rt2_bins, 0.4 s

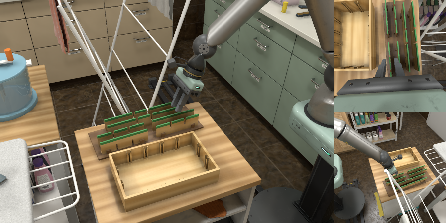R 548 -190 123, 42 2 -91, 5 -100 0, 22. Camera 916 617 787, -30 -73 -61, -93 38 0

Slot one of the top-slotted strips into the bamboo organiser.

0 127 129 117 128 128 128 203
